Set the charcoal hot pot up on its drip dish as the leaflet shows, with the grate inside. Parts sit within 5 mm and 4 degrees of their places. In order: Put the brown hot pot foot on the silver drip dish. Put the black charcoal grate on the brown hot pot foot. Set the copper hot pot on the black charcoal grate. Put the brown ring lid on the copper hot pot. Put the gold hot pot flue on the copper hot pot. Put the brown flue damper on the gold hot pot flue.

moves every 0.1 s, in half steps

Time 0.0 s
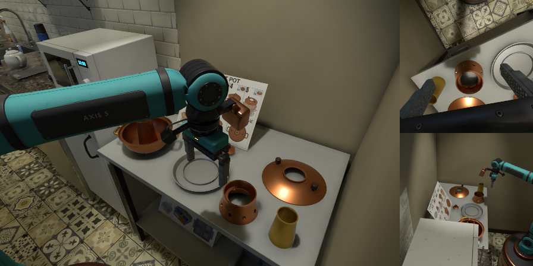C536 R499601355500600500435500576110

R497498500500500500460
R500504506500498500460
R507516514498496499460
R516536527497494497460
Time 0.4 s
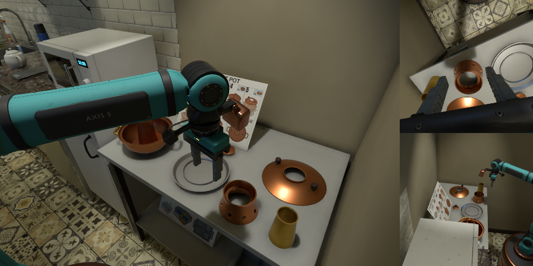C536 R500602357500600499434501575053

R527556539495490493466
R534574552495488493500
R539582558494486492500
R541586562494486492500
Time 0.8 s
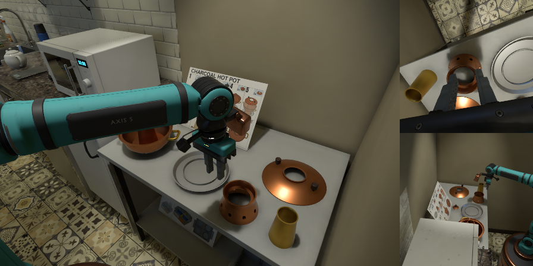C536 R506616366504600496428506570030

R541588564494484492500
R538586560495484491500
R535582554493486493500
R527568540495488494500
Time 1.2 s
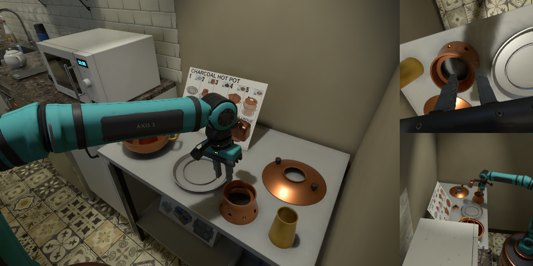C536 R513631376509599492423512562030

R517552527496492495500
R508530514499494496500
R502514506
hold
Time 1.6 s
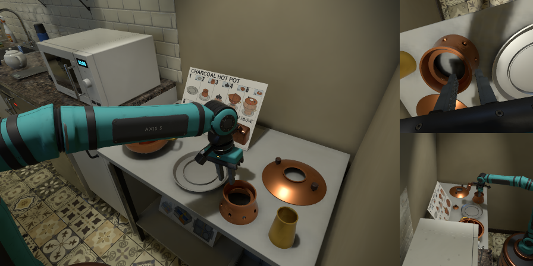C536 R515637379511599491421514559030

hold
hold
hold
R497496500
R496494498
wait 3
R497500500
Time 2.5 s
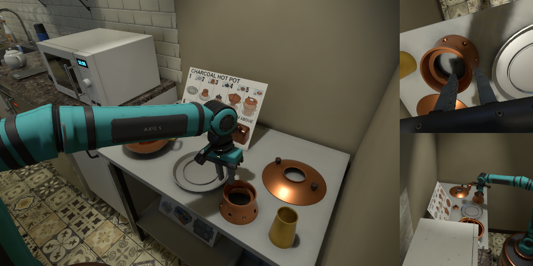C536 R515637379512599492421514559030

R497510500
R498524501
R498540501
R498550501
